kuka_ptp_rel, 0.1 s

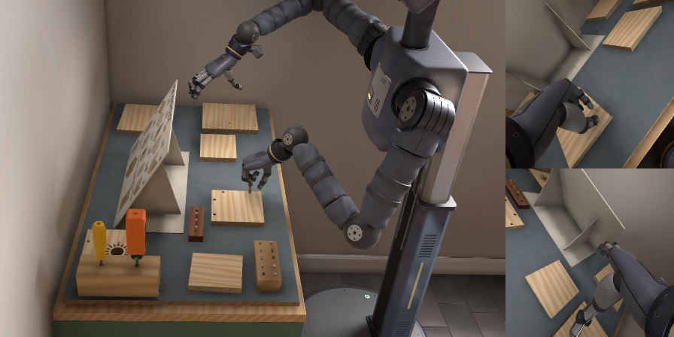R joints 110 69 -121 109 82 -41 19, 540 -300 207, 0 0 -100, 91 42 0, 96, tips 15 -37 107, 21 129 107, 4 130 109, -13 130 104, -31 125 83. L joints 20 15 -49 118 8 -85 30, 435 -1 71, 1 -1 -100, -91 42 -1, 6, tips 15 -31 125, 16 -61 125, 7 -43 74, -10 -40 66, -21 -39 59. Torso joints 801. Base. Camera 641 1447 1093, -11 -83 -55, -99 8 8

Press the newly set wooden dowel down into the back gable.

R: PTP_REL {A1 -0.02, A2 -0.06, A3 0.00, A4 -0.07, A5 0.04, A6 0.01, A7 -0.02}
L: PTP_REL {A1 -0.17, A2 0.04, A3 -0.06, A4 -0.43, A5 -0.12, A6 0.57, A7 -0.02}
L: GRIP(6.5)
